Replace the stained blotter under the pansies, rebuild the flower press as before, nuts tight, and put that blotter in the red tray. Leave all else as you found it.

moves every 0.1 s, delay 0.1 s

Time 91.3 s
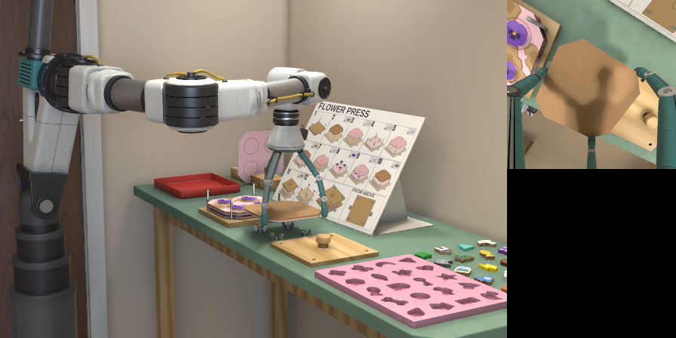C512 R517627709499600500547500412167t500410700i578545701m422545700e468554635

R499520501
R498515501t500504501i496496501m505497501
R499507501t500501500i499499500m502499500
Rt500499500i500501500m499500500
Rt500499500i501501500m498501500
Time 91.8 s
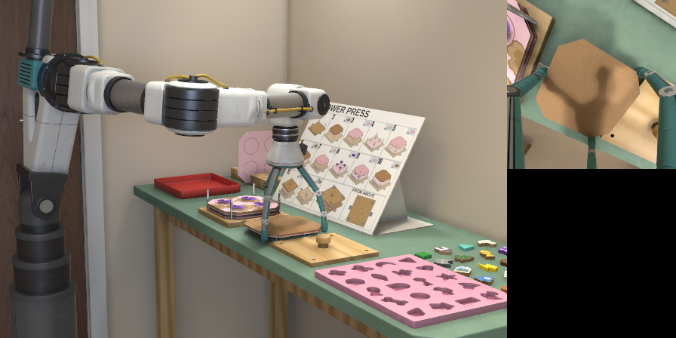C512 R517635709500600500547500412169t500409700i579545700m422546700e468556635

Rt500498501i502501501m498501501
Rt500498500
Rt500497500i501501500m499501500
Ri501501499m498501499
Rt500498500i502501499
Rm498501499
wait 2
R498487501
R498475501
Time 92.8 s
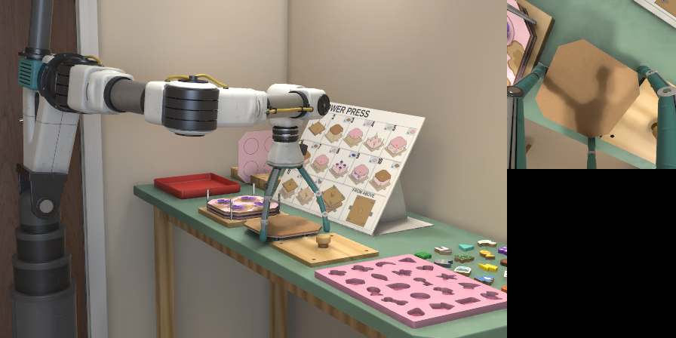C512 R517635709500600500547500412175t500404700i583548700m417548699e468556635

R499463501e499490498
R498458502
R494459510
R487465521
R477477538
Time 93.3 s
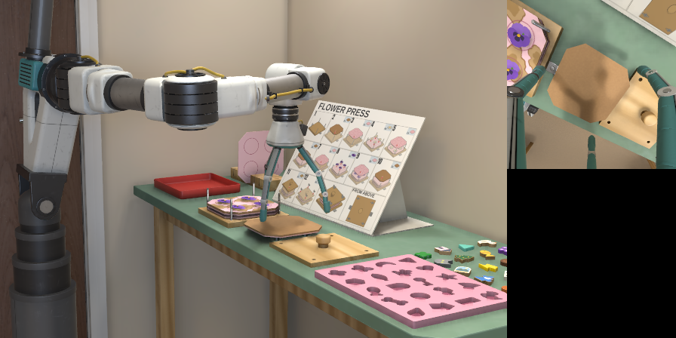C512 R516620711500600500547500412175t500404700i583548700m417548699e469552636

R469488552
R463496561
R462498564
R462499563
R464499560e529497543
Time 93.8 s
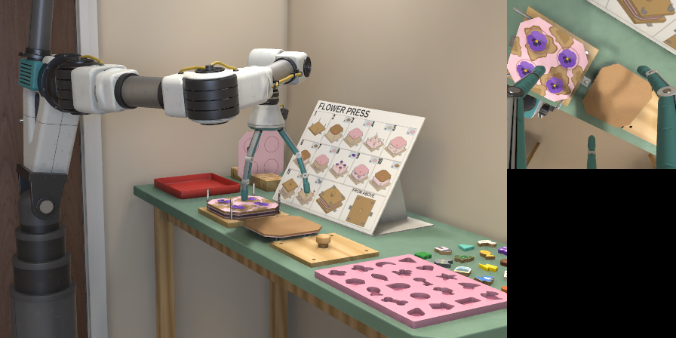C512 R505616731500600500547500412175t500404700i583548700m417548699e478551647

R470501548
R479502534
R488502518
hold
R498500502
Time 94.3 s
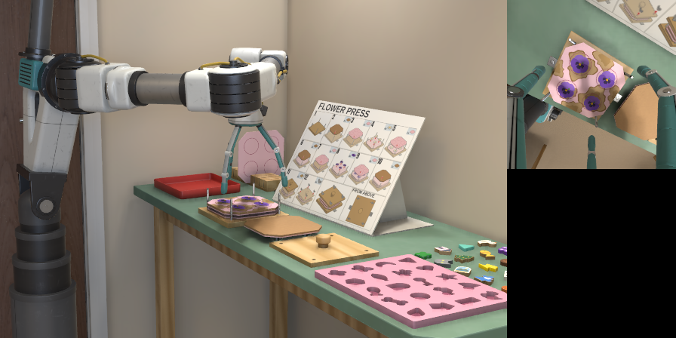C512 R494617750500600500547500412175t500404700i583548700m417548699e488550662

hold
hold
R499509500
R499519500
R498528500
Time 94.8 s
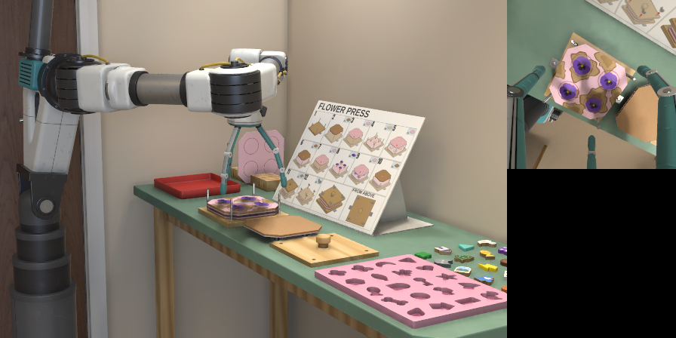C512 R494618750500600500547500412175t500404700i583548700m417548699e488551662

R498529500
R498524500
R499517500
R499509500
hold
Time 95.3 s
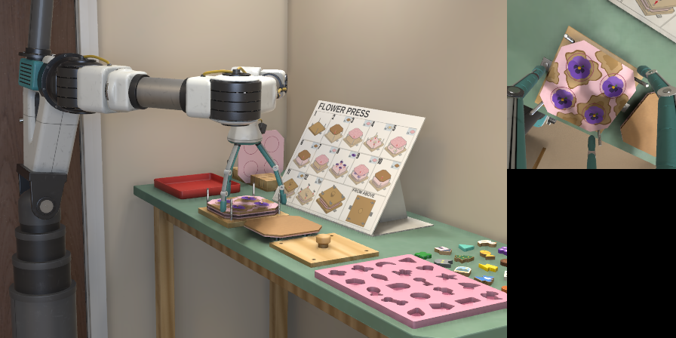C512 R494629750500600500547500412175t500404700i583548700m417548699e488555661

hold
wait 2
R499499501t500503500i498499500m503498500
Rt500508500i493496500m507495500
Rt500511499i491495499m510494500
Rt500511499i491495499m510494500
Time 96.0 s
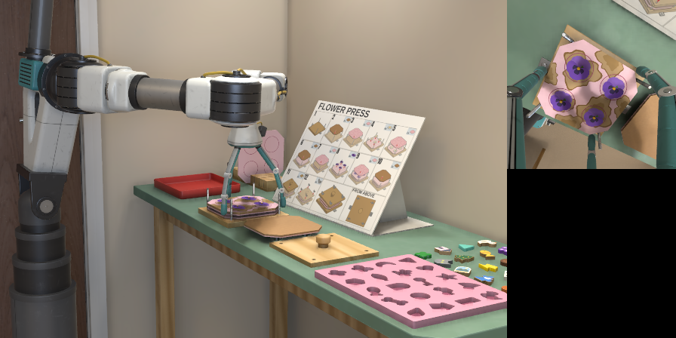C512 R494630750500600500547500412170t500408700i579546700m421546700e488556661

Rt500501501i499499501m503498501
Rm502498502
hold
hold
hold
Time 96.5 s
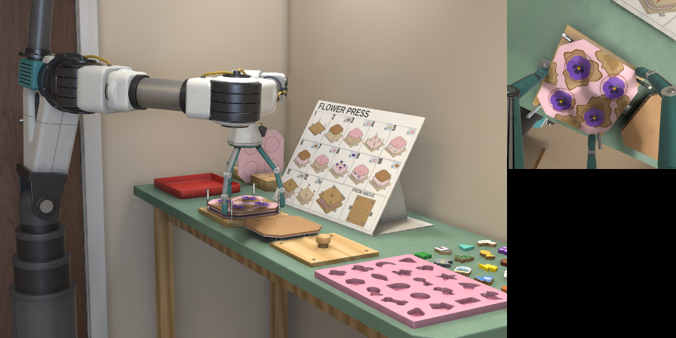C512 R494630750500600500547500412168t500409700i578545700m423545699e488556661

R499496500
R499494501
R499491501
R498491501
hold
hold
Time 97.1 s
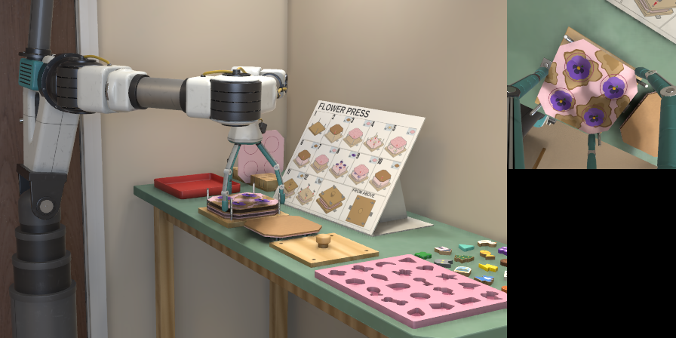C512 R494628750500600500547500412168t500409700i578545700m423545699e488555662

R499498501
hold
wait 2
R499491500i498498501m501498501
R499483500
R499474500
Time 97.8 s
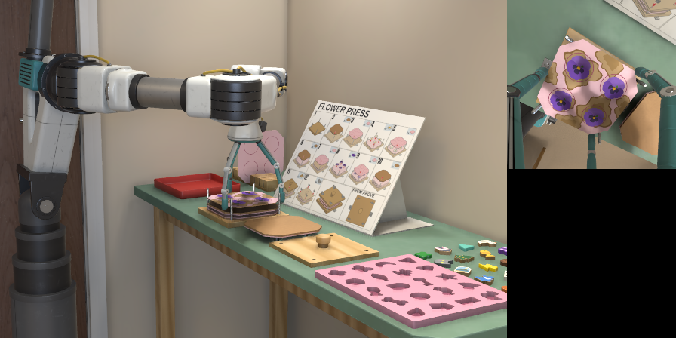C512 R494626750500600500547500412168t500409699i578545700m422545699e488555662

R497471502
R494477511e504490508
R489487522e509493519
R482496536499499500500e515495533
R477499546
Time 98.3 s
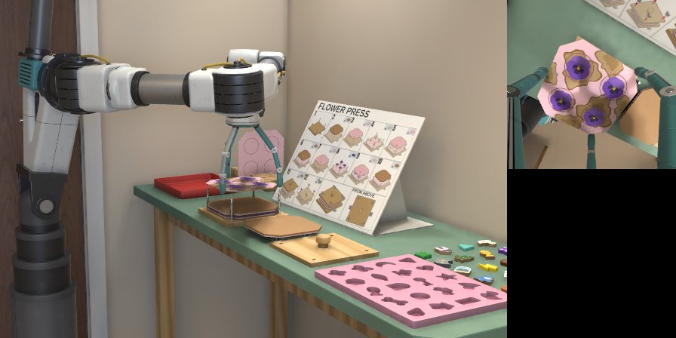C512 R492618754500600500547500412168t500409699i578545700m422545700e490551665

R474499553500499500500
R474499555
R474499555
R474499555
R473498555501499500500e507497556
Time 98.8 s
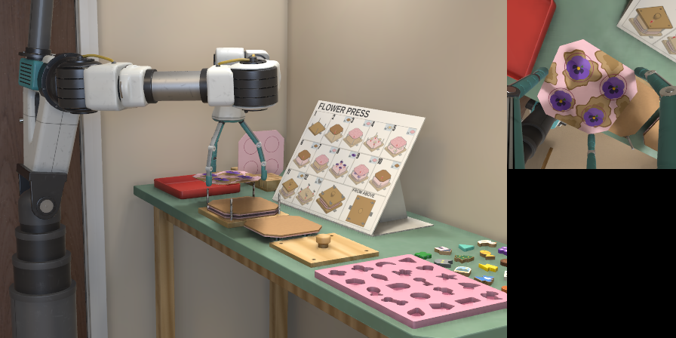C512 R482618778500600500548500412168t500409699i578545700m422545700e498550692

R473498555
R473498554
R474499554
R474499555
R474499555500499500500
